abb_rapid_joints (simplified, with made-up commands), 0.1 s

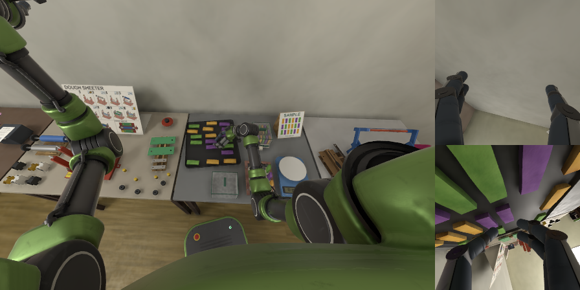R joints 7 7 99 31 -67 -151, 580 -130 54, 6 74 -67, -93 28 22, 31, tips 0 -24 146, 12 24 147, -12 23 146. L joints 11 63 114 -4 -110 -7, 714 346 728, 94 17 28, 26 16 -95, 126, tips 0 75 145, 12 -74 147, -12 -74 147. Torso joints 589. Base. Head -14 57. Camera 103 -16 781, 53 -13 -84, -24 -97 0
T_ROB_R: MoveAbsJ [7.5,6.8,99.1,30.7,-67.1,-150.8], v10, fine, tool0;
T_ROB_R: g_MoveTo 30.7;
T_ROB_R: Set_thumb [0.0,-24.4,145.6];
T_ROB_R: Set_index [11.5,23.8,147.1];
T_ROB_R: Set_middle [-11.5,23.0,146.3];
T_ROB_L: MoveAbsJ [10.8,62.8,114.0,-3.7,-109.9,-6.6], v10, fine, tool0;
T_ROB_L: g_MoveTo 126.1;
T_ROB_L: Set_thumb [0.0,75.2,145.4];
T_ROB_L: Set_index [11.5,-74.1,146.5];
T_ROB_L: Set_middle [-11.5,-74.1,146.5];
Set_torso [588.9];
Set_base [0.0,0.0,0.0];
Set_head [-13.9,57.0];

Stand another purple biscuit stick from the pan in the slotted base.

T_ROB_R: MoveAbsJ [7.4,5.7,98.7,30.2,-64.8,-150.6], v50, fine, tool0;
T_ROB_R: g_MoveTo 31.0;
T_ROB_R: Set_thumb [0.0,-24.5,145.5];
T_ROB_R: Set_index [11.5,24.0,147.1];
T_ROB_R: Set_middle [-11.5,23.3,147.0];
Set_base [-0.3,-0.1,0.0];
Set_head [-13.7,56.9];
